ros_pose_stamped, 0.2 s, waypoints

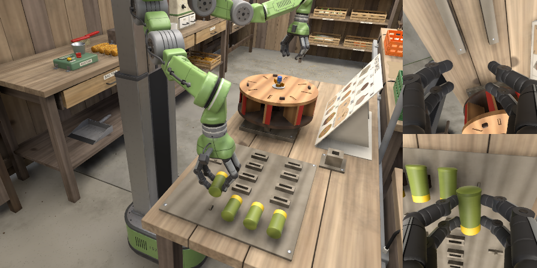R 403 -430 893, 10 1 -99, -99 -10 -10, 27, tips 18 -22 146, 18 21 146, -18 22 146, -18 -21 146. L 399 442 1007, -4 -13 -99, 94 -34 0, 50, tips 18 33 147, 18 -33 147, -18 -33 146, -18 33 147. Base. Camera 632 -1011 1414, -37 77 -52, 90 44 1
right_pose: {position: {x: 0.4033, y: -0.4298, z: 0.8928}, orientation: {x: -0.740, y: 0.671, z: -0.035, w: 0.037}}
right_gripper: {position: 0.0268}
right_thumb: {thumb_x: 0.0184, thumb_y: -0.0215, thumb_z: 0.1456}
right_index: {index_x: 0.0184, index_y: 0.0213, index_z: 0.1461}
right_middle: {middle_x: -0.0184, middle_y: 0.0218, middle_z: 0.1461}
right_ring: {ring_x: -0.0184, ring_y: -0.0209, ring_z: 0.1460}
left_pose: {position: {x: 0.3993, y: 0.4423, z: 1.0071}, orientation: {x: 0.816, y: 0.575, z: -0.054, w: 0.040}}
left_gripper: {position: 0.0496}
left_thumb: {thumb_x: 0.0184, thumb_y: 0.0330, thumb_z: 0.1468}
left_index: {index_x: 0.0184, index_y: -0.0326, index_z: 0.1467}
left_middle: {middle_x: -0.0184, middle_y: -0.0326, middle_z: 0.1463}
left_ring: {ring_x: -0.0184, ring_y: 0.0329, ring_z: 0.1466}
base: {forward: 0.0000, left: 0.0000, turn_left: 0.000}

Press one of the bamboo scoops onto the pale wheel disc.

right_pose: {position: {x: 0.4194, y: -0.3936, z: 0.9216}, orientation: {x: -0.780, y: 0.624, z: -0.032, w: 0.039}}
right_gripper: {position: 0.0117}
right_thumb: {thumb_x: 0.0183, thumb_y: -0.0222, thumb_z: 0.1458}
right_index: {index_x: 0.0184, index_y: 0.0216, index_z: 0.1462}
right_middle: {middle_x: -0.0184, middle_y: 0.0221, middle_z: 0.1462}
right_ring: {ring_x: -0.0184, ring_y: -0.0216, ring_z: 0.1464}
left_pose: {position: {x: 0.3993, y: 0.4425, z: 1.0071}, orientation: {x: 0.816, y: 0.575, z: -0.054, w: 0.040}}
left_gripper: {position: 0.0502}
left_thumb: {thumb_x: 0.0184, thumb_y: 0.0331, thumb_z: 0.1467}
left_middle: {middle_x: -0.0184, middle_y: -0.0323, middle_z: 0.1463}
left_ring: {ring_x: -0.0184, ring_y: 0.0327, ring_z: 0.1466}
base: {forward: 0.0002, left: 0.0002, turn_left: 0.000}
